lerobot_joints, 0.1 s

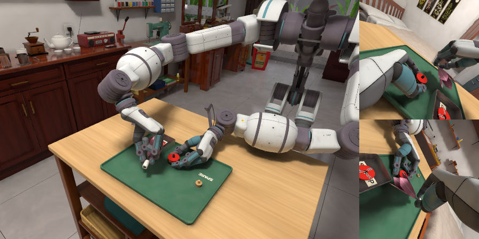R joints 104 43 -78 57 124 -72 -110, 901 -305 71, 35 17 -92, -29 95 6, 0, tips 22 44 152, 24 74 154, 9 55 83. L joints 79 9 -79 90 -16 -69 152, 800 -258 19, 57 -69 -45, -77 -64 -1, 20, tips 25 -29 153, 24 -84 155, 9 -56 78. Torso joints 406. Camera 1335 80 548, -74 -46 -50, -54 84 3
{"right_j1.pos": 104.5, "right_j2.pos": 42.8, "right_j3.pos": -77.6, "right_j4.pos": 56.5, "right_j5.pos": 124.1, "right_j6.pos": -72.0, "right_j7.pos": -110.3, "right_grip.pos": 0, "right_thumb_x.pos": 21.5, "right_thumb_y.pos": 44.5, "right_thumb_z.pos": 152.4, "right_index_x.pos": 23.9, "right_index_y.pos": 74.3, "right_index_z.pos": 154.0, "right_middle_x.pos": 8.7, "right_middle_y.pos": 54.6, "right_middle_z.pos": 83.1, "left_j1.pos": 79.5, "left_j2.pos": 8.9, "left_j3.pos": -79.5, "left_j4.pos": 89.8, "left_j5.pos": -16.2, "left_j6.pos": -68.6, "left_j7.pos": 151.5, "left_grip.pos": 17, "left_thumb_x.pos": 25.1, "left_thumb_y.pos": -29.4, "left_thumb_z.pos": 152.9, "left_index_x.pos": 23.5, "left_index_y.pos": -84.2, "left_index_z.pos": 154.7, "left_middle_x.pos": 8.7, "left_middle_y.pos": -55.6, "left_middle_z.pos": 78.4, "t1.pos": 406.1}

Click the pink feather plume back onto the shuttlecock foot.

{"right_j1.pos": 104.6, "right_j2.pos": 42.2, "right_j3.pos": -77.9, "right_j4.pos": 54.6, "right_j5.pos": 127.0, "right_j6.pos": -72.8, "right_j7.pos": -103.0, "right_grip.pos": 0, "right_thumb_x.pos": 23.4, "right_thumb_y.pos": 57.7, "right_thumb_z.pos": 148.3, "right_index_x.pos": 26.0, "right_index_y.pos": 61.2, "right_index_z.pos": 149.9, "right_middle_x.pos": 8.7, "right_middle_y.pos": 54.6, "right_middle_z.pos": 80.0, "left_j1.pos": 79.4, "left_j2.pos": 8.7, "left_j3.pos": -79.6, "left_j4.pos": 89.2, "left_j5.pos": -15.6, "left_j6.pos": -68.4, "left_j7.pos": 151.4, "left_grip.pos": 4, "left_thumb_x.pos": 28.8, "left_thumb_y.pos": -76.5, "left_thumb_z.pos": 133.9, "left_index_x.pos": 31.7, "left_index_y.pos": -37.6, "left_index_z.pos": 132.7, "left_middle_x.pos": 8.7, "left_middle_y.pos": -55.6, "left_middle_z.pos": 78.3, "t1.pos": 405.5}
